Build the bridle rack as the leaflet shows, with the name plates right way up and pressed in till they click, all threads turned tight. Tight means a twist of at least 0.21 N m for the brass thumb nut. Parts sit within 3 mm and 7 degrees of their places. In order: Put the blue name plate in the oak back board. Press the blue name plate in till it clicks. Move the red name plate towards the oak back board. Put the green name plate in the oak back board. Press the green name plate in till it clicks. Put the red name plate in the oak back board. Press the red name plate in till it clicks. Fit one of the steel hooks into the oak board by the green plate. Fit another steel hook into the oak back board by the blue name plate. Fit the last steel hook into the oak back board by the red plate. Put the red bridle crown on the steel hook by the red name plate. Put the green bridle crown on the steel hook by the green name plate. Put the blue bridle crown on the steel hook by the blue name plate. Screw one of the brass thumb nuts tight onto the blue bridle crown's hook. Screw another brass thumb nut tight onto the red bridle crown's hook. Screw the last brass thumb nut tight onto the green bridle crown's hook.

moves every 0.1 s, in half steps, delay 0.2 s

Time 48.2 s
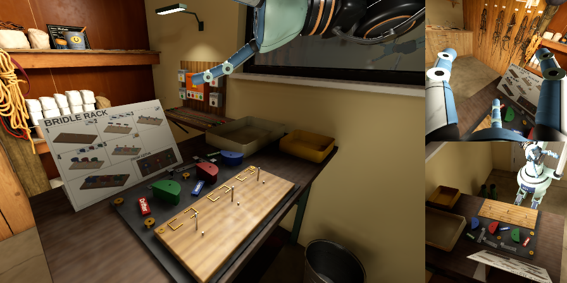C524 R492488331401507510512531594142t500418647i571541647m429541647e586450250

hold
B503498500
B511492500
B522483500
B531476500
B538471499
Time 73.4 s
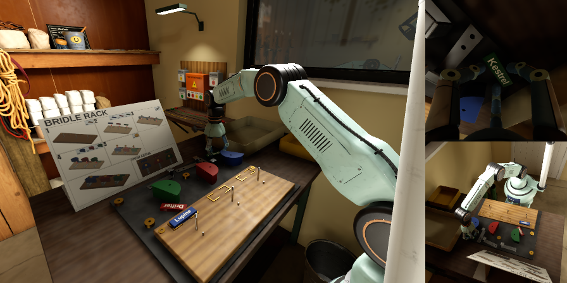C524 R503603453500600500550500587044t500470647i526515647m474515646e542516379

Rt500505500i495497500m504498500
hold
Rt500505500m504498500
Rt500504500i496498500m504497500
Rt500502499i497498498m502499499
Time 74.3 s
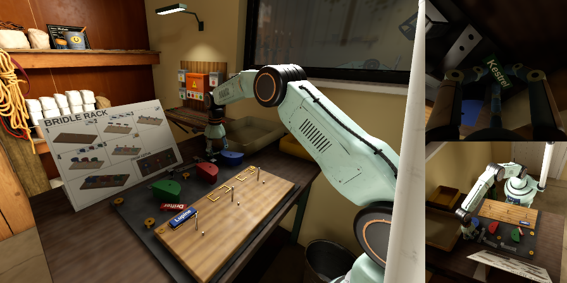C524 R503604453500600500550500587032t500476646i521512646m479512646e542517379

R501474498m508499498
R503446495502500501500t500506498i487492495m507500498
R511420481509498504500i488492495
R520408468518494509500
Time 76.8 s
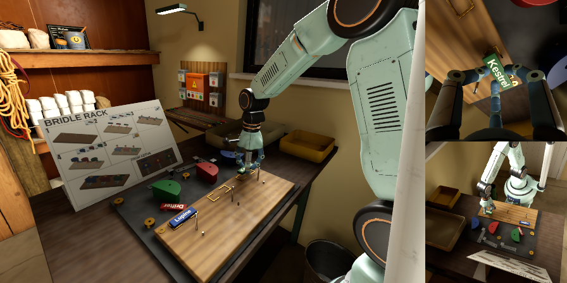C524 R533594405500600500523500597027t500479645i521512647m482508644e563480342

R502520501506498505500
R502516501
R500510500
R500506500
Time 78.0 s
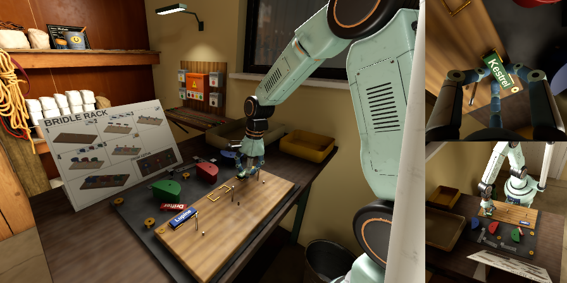C524 R533599405494600505521497598029t500479645i524514647m482508644e563480342

Ri501500500m497502501
Rt500497501
Rt500496501m497502501
Rt500496502
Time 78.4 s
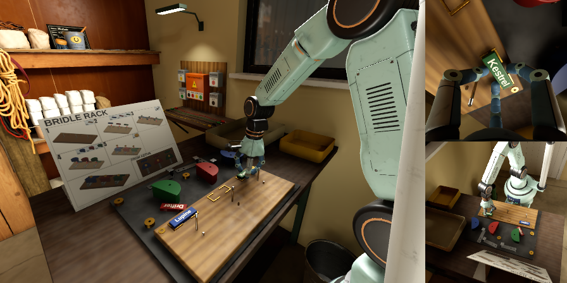C524 R533599406494600505521496598034t500477644i525515646m480510644e563480342

hold
Rm498502502
hold
R500496500497500496500
R500486500493500492500m498502501
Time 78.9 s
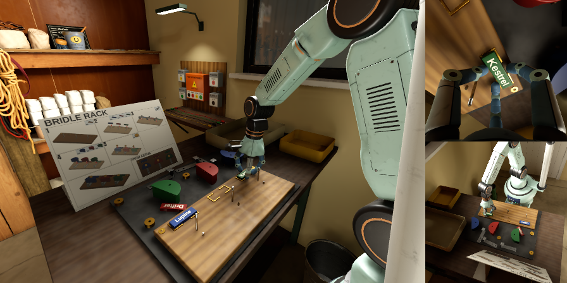C524 R533599406494600505521496598036t500476645i526515647m478511644e563480342

R502480496494500490500
R510482489495500493500
R516492486t500499500m499501500
R517504484m498501501
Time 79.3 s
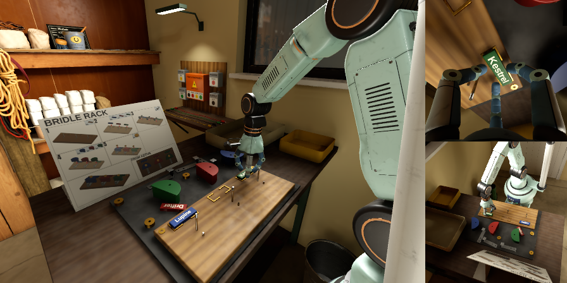C524 R533597405498600501521499598039t500473646i526515647m477513646e563480342

R512512488t500498501
R507516495m499501501
R503520499
R501526498i499500501
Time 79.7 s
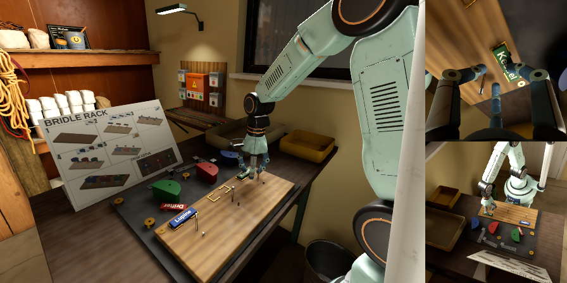C524 R536597402499600500521500598041t500472646i526515647m475513646e564479340

R502530496i500501502
R502534496
R504536495i501502505
R505534494494500495500i502503507
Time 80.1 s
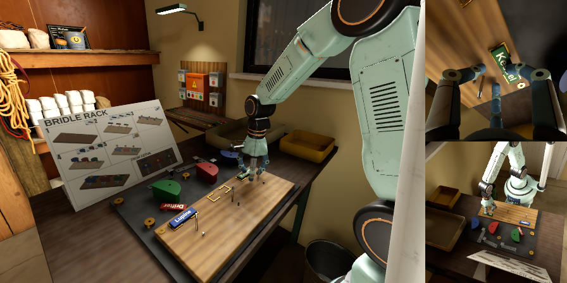C524 R536598403498600502521498598040t500471647i524513643m475514647e564479341

Ri503504509
Ri504505509
Ri505505510
R508520493t500499500i507507510m499501500
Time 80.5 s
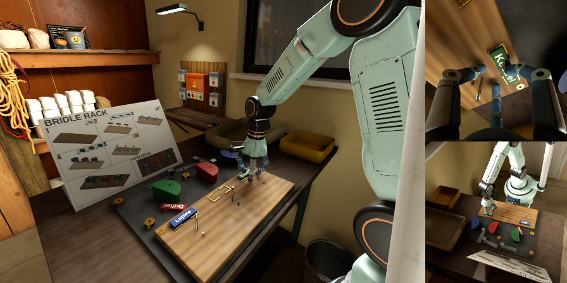C524 R535599403497600503521497598039t500471647i523512641m475514647e564479341

R508496493i509508510
R495480488496480494500i509508508
R470468483504446497500
R453466477511420501500i501500499
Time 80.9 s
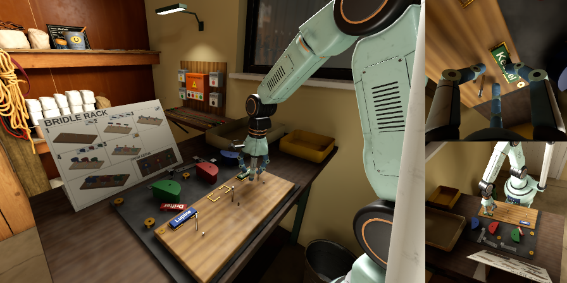C524 R536597402498600502521498598042t500470647i525514648m475515647e564478339

R449476473517408502500i496496496
R448484470521402503500i495496495
R445488471525400503500
R446492469528402502500i499499498
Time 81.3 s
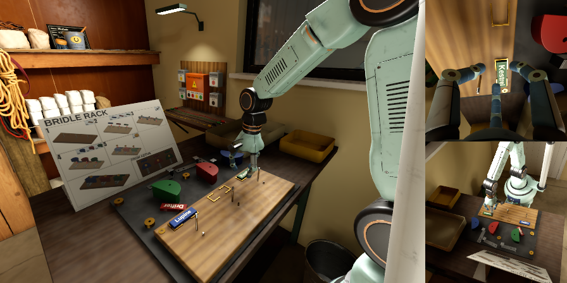C524 R528591398495600509469490595047t500470647i529518650m474515647e566476333

R446494469530404499500
R445494471529404496500
R445496471529404494500
R445496471531404491500
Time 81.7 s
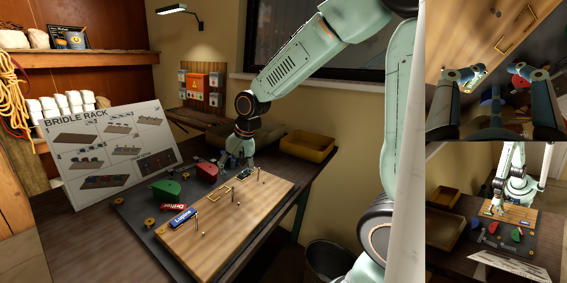C524 R516589392484596521414475546044t500470647i526515647m474515647e570474326

R445496471530404488500
R442498472528404485500
R442498472526406479500
R442498472525406476500
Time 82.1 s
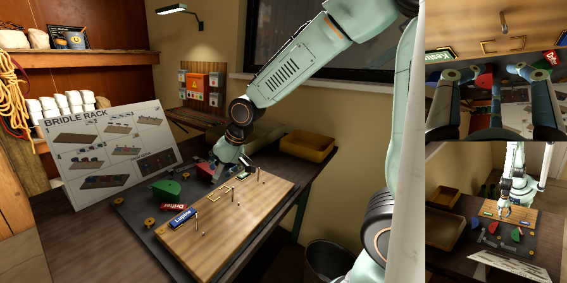C524 R503588386473592527406480472044t500470647i526515647m474515647e571474325

R444500473521406475500
R443500475516404472500
R443500475510406469500
R442500474505406467500
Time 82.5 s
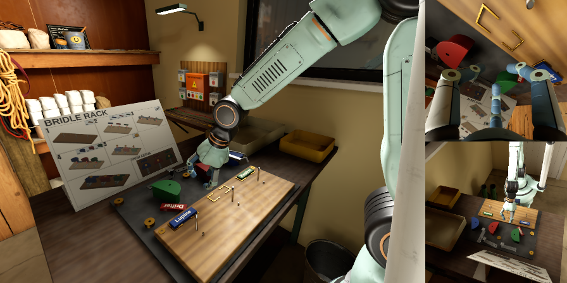C524 R491587380471593523446504416044t500470647i526515647m474515647e566475328

R442502474501404465500
R443504475499402466500
R443504475495402469500
R449508477494412475500
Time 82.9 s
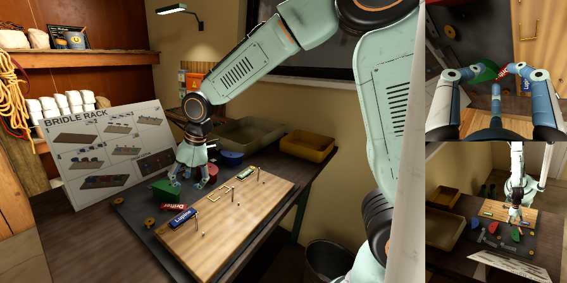C524 R479588374483598511517514402044t500470647i526515647m474515647e555479334

R456512481495424482500
R471514486495448491500
R487512494497476496500
R498508499
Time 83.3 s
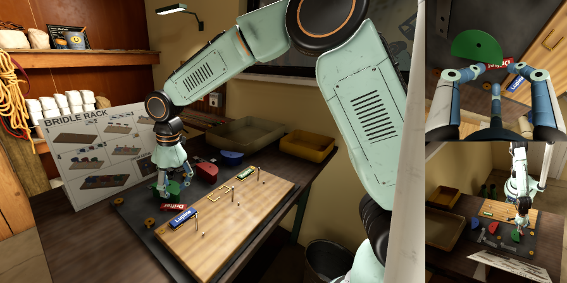C524 R468589368499600501574502433044t500470647i526515647m474515647e540486338

R500506500
hold
hold
hold
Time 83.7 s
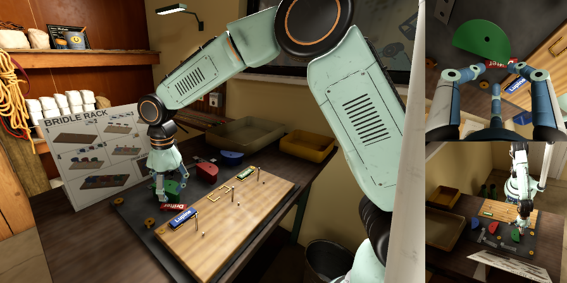C524 R467591367500600500581500441044t500470647i526515647m474515647e538488339

R502498505500496500500
R503498508500494500500
R501516507500494500500
R499534502
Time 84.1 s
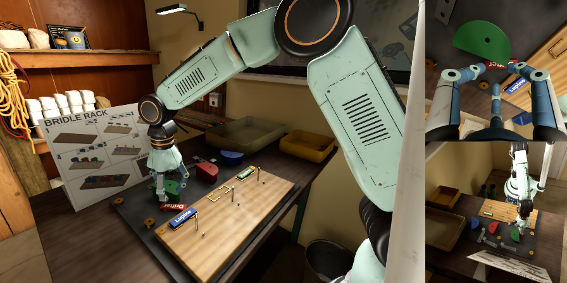C524 R467591368500600500582500443044t500470647i526515647m474515647e538488339

R500544500500500500500
R499552497
R496562498i502501504
R493568496i503502508
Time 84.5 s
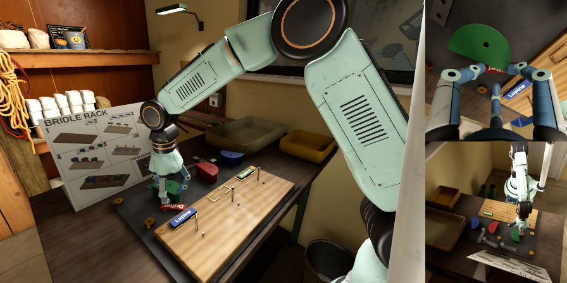C524 R467595369501600501583500444042t500470647i524514642m474515647e536489340

R493564496t500499500i508505510m501499499
R492504503500500500500t500502499i504503511m505497498
R492504503t500505498i500501510m509495496
R495514502496500503500t500507497i498498504m510494496
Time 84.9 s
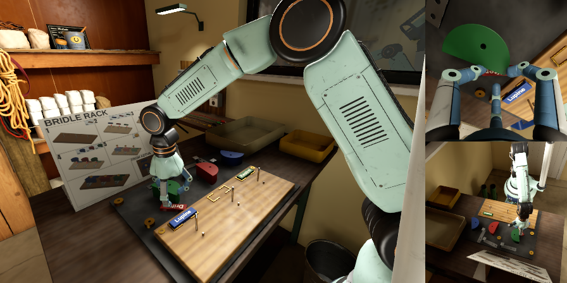C524 R468597369503600503583500444040t500472646i524513636m475515646e535490340

Rt500505498i497496502
R498518499m503498499
Rt500501500i498497502
R496516498
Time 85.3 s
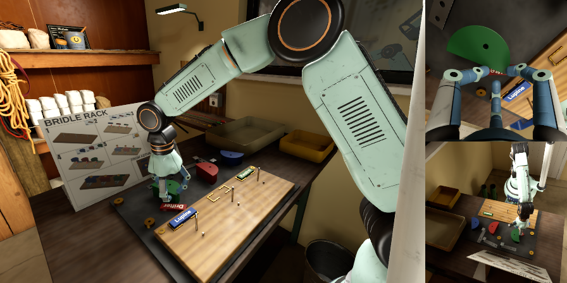C524 R467595370504600503583499444028t500478643i522515641m485509642e535490340

R498514499i498497503
R498512499
R498510499
R498510499i498497502
R498508499
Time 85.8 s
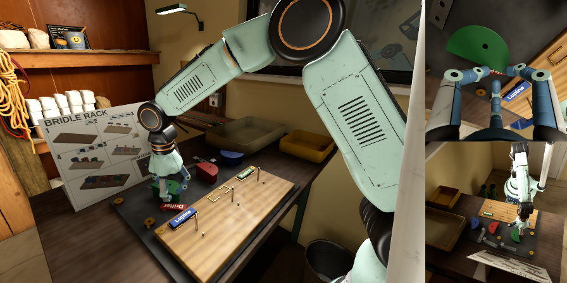C524 R468595370503600503583499444027t500479644i522514642m485509642e536490340

R498506499
R498504499i498498501
hold
R500502500t500491503i506503504m489507504
R500492500i508504505
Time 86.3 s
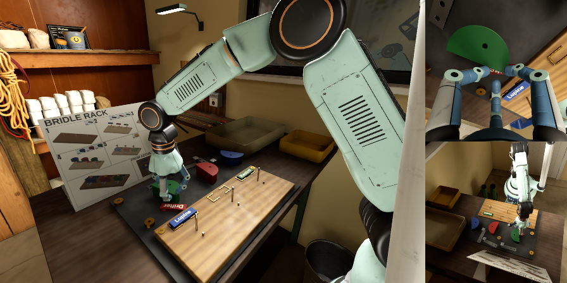C524 R468595370503600503583499444025t500479644i520512642m485509642e536489340

R500484500i510505505
R502478501
R501478498i501500500
R501484494495504502500
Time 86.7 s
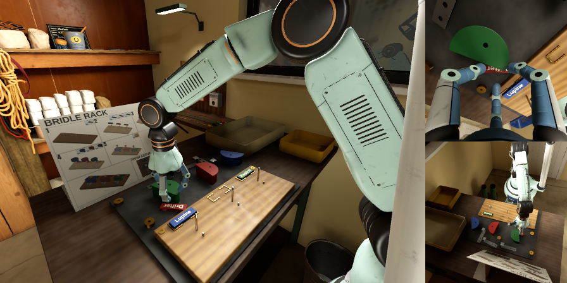C524 R468592369502600502583499444044t500470646i527516647m475515646e537489339

R501490489488508503500i498499499
R501496489485510504500
R499500488484510506500
R500502487484510506500
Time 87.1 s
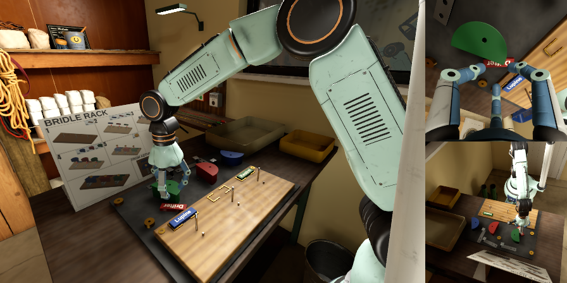C524 R468589368501600497581497441045t500470647i527515647m474515646e539488339

R500502487483510503500
R501502485483510503500
R500504487485508504500
R501506494
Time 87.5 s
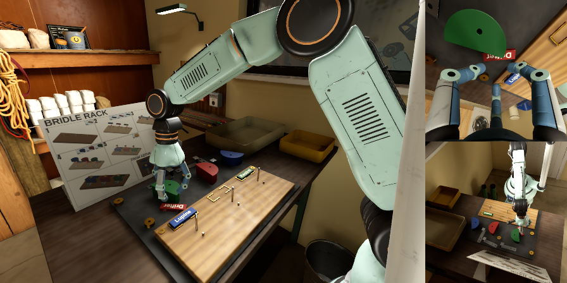C524 R468589365497599485576493436045t500470647i527515647m474515646e539488340

R501508498
R500506500498500499500
R500504500
hold
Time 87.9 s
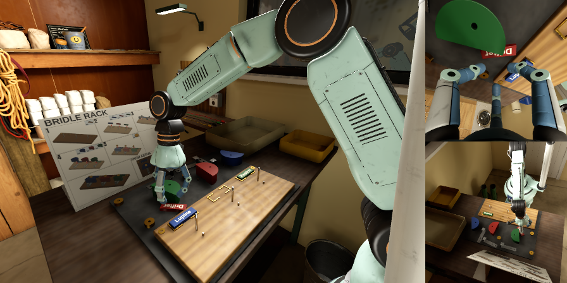C524 R468591363495598480575490434045t500470647i527515647m474515646e539488341

hold
R500502500
R500516500
R498532499
R498538499
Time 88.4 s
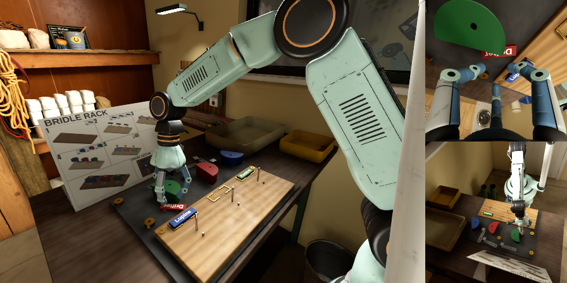C524 R468591363495598479575490434045t500470647i527515647m474515646e539488342

R500534500
R500524500502500501500
R500514500
R500510500
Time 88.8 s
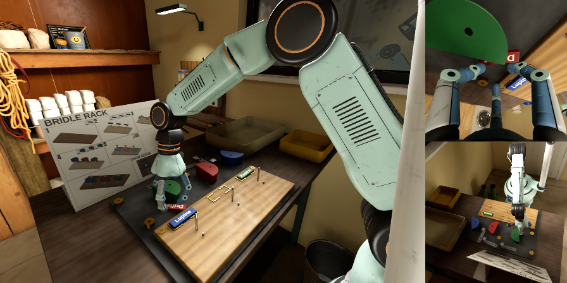C524 R467598363495598479575490434045t500470647i527515647m474515646e536491343

R500508500
hold
R500502500
hold
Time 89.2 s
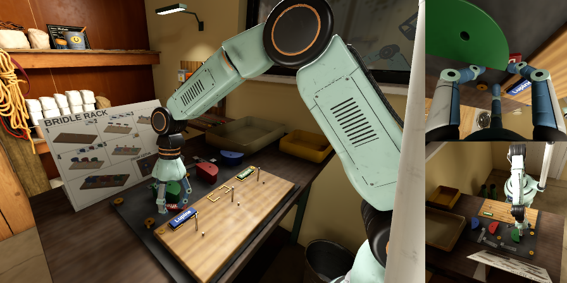C524 R467601363495598480575490434044t500470647i527515646m474515646e536491343

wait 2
Rt500499500
R495504497
R488504497500502500500
R481502493500506500500i500499501
R475502492498510499500
R474502494498514499500
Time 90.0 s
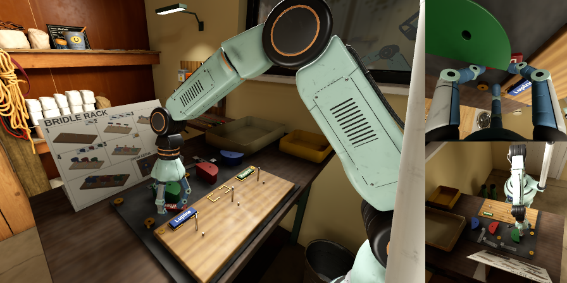C524 R467601363495598480574490434045t500470646i527516646m474515646e535492343

R471504495499518502500
R470504497501520503500i499498500
R471502499499522502500i499497500
R473500500500522500500i499499500
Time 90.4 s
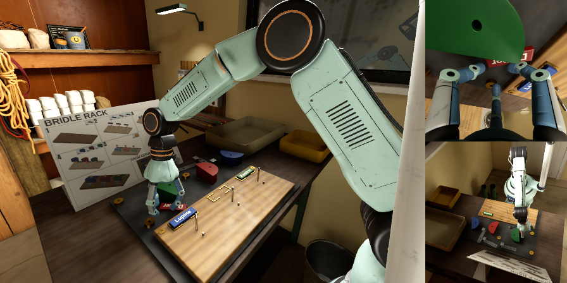C524 R461601362494598480567489427045t500469646i527517647m474515646e532493343

R475500501500522500500
R474500503500520500500
R474500503499518502500
R473500505499516502500
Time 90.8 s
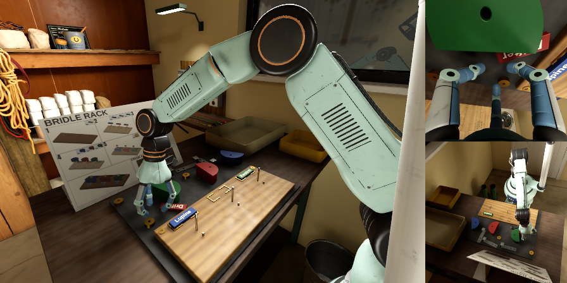C524 R455601362491598482555490417044t500469646i526514647m474515646e530495343

R477500506500512500500
R481500506502508501500
R488498503
R493484501
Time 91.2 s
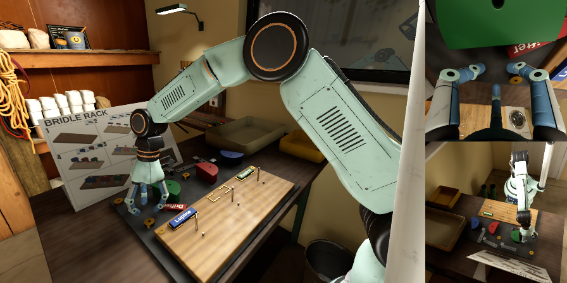C524 R450601363488598482545489411044t500469646i526514647m474515646e527498344

R497472501
R503464504504496497500
R506464505509494495500
R511470510515490492500
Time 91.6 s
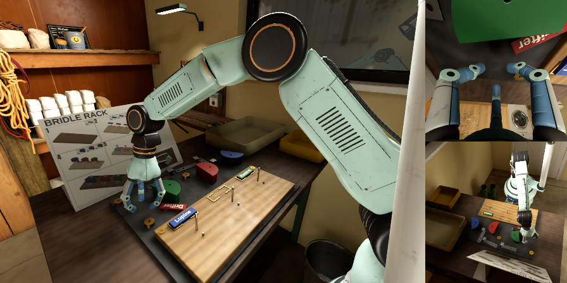C524 R448598363488598483543490410044t500469646i526514647m474515646e527497343

R514480513519486489500
R513486515520484487500
R511490514517486488500
R507496508510492494500
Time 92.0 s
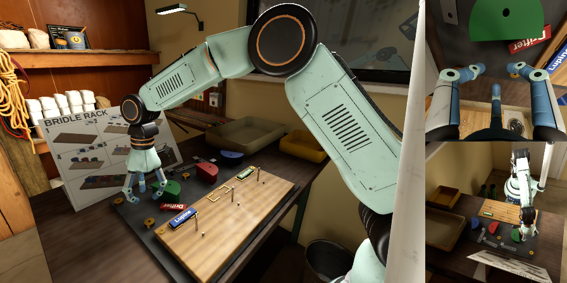C524 R450592365494600492549496413044t500469646i526515647m474515646e529495341

R504504502504498497500
R500506500
R500506500
hold
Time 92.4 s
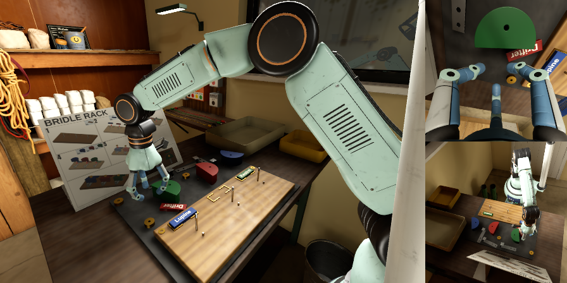C524 R452591368499600500555500416044t500469646i526515647m474515646e528495340

hold
hold
R505516498500502500500
R512532495
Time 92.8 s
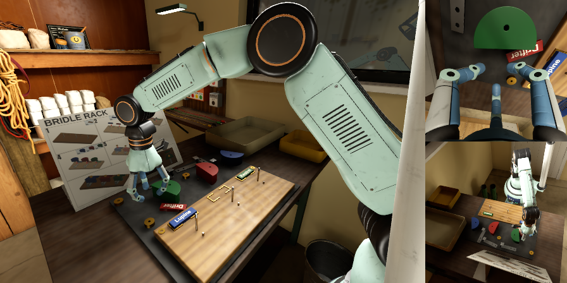C524 R452592368500600500555500416044t500469646i526515647m474515646e528495340

R515538496500504500500
R515534501
R515522510500502500500
R514510518
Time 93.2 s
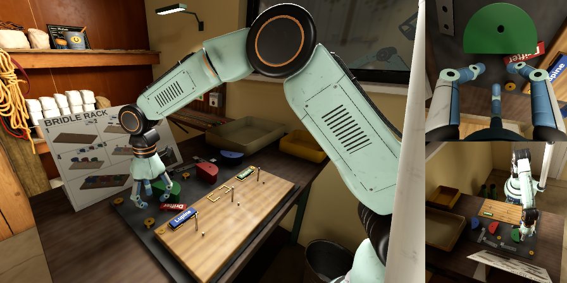C524 R455598367500600500553500415044t500469646i526515647m474515646e528495340

R514502522
R512500521
R510500520i501501499
R510500520
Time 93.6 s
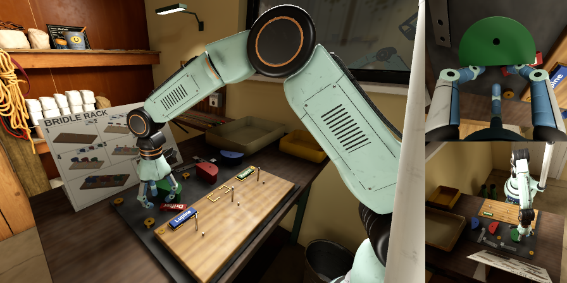C524 R458600371500600500552500415044t500469646i525515647m474515646e528495342

R512500521
R509498518i501500500
R502490505
R495480491
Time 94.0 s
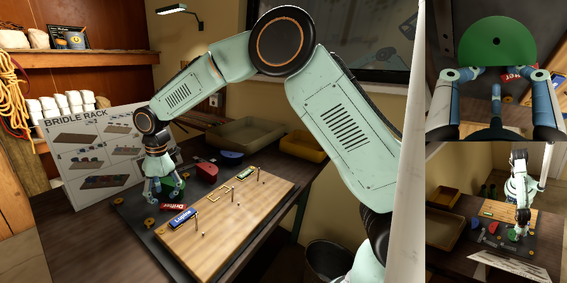C524 R460600375500600500552500415044t500469646i526516646m474515646e530495343

R495468488
R500464491500498500500
R512468490500486500500
R522476486500472500500
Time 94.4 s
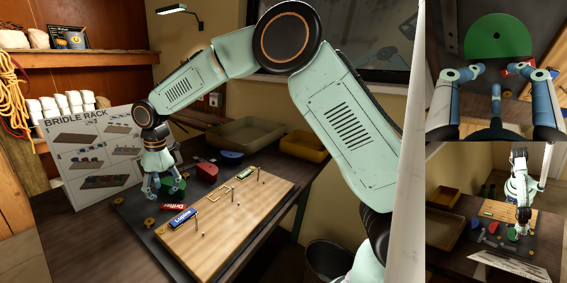C524 R459595374499600500553501415045t500469646i526515646m474515646e531494343

R532488484500462500500
R537496484501458498500
R536498486499460497500
R528500487498466499500
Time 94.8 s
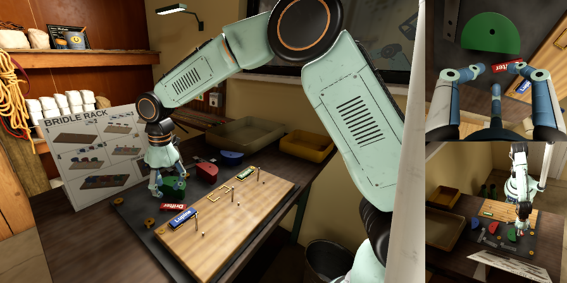C524 R465591371499600500570501428045t500469646i526515646m474515646e536490340

R517504493500482500500
R505508498500494500500
R500506500
R500504500
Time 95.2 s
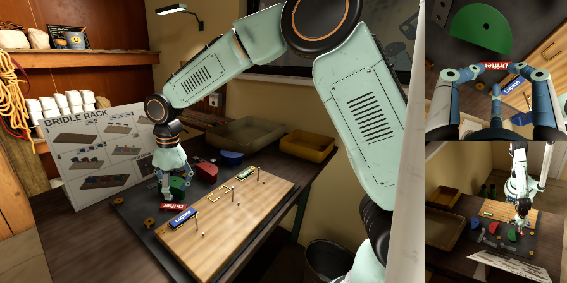C524 R470591369500600500583500443045t500469646i526515646m474515646e540487339

R500502500
hold
hold
hold
R493492501
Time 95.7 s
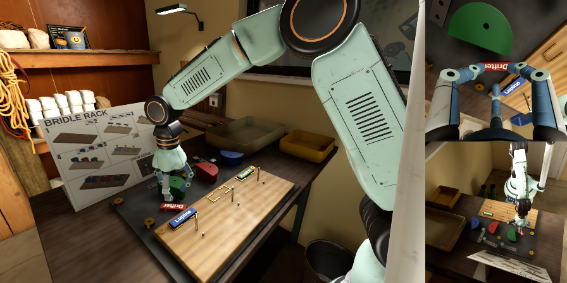C524 R470592369500600500583500444045t500469646i526515646m474515646e540487339

R488490501
R491510500
R496534500
R499546502
